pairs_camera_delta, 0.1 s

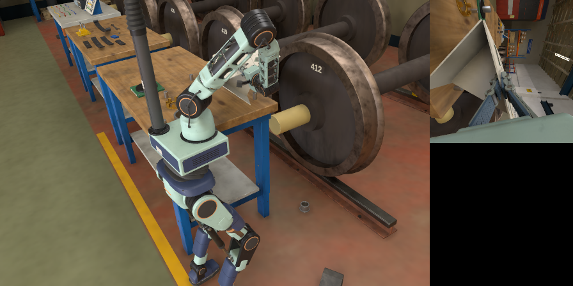R 124 -343 1656, -33 -41 85, -39 -76 -52, 2. Base. Camera 1730, -9 -83 -55

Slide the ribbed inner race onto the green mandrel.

position x=-20 y=+6 z=+19 rotation rx=+2.5 ry=+0.4 rz=-9.3 grip=-2
